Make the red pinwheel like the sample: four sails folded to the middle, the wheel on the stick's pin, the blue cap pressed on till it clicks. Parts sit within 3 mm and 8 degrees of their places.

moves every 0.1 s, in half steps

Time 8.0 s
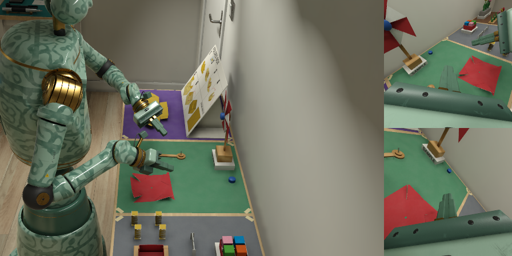C532 R502761590583548528555429457000e401748530 L493755632567544440426532440000e422736728

R475528493528506552500 L503546426497500572500
R461532491526504553500 L500546430499498572500
R447540490521502557500 L496546429501498575500
R431548484515502556500 L494548431503496573500
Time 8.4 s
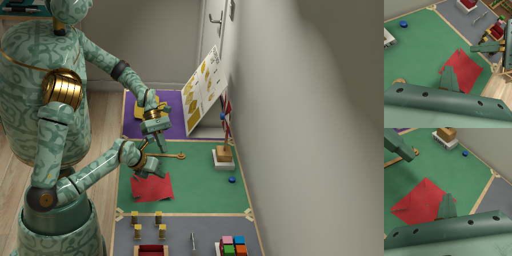C532 R493769589558572538576468444000e406744523 L493766616534574442422487439000e440730714

R420550478509502556500 L494550433506492571500
R413546473504500551500 L492550435508490569500
R415534472499498542500 L491546441507490563500
R434522478496498530500e491472473 L491532455504492547500
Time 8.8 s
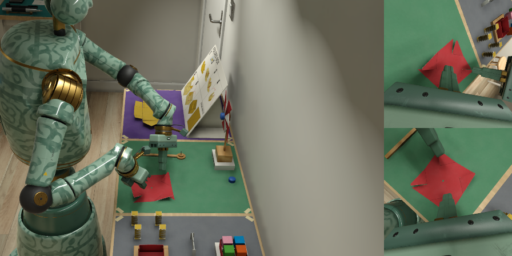C532 R476778583532586540582496443000e405737515 L492777603499585448440458432000e450725693

R457512487498498518500 L493520473505494529500
R478504495 L497510490502496514500
R492500499498500504500 L498504498
R498500500
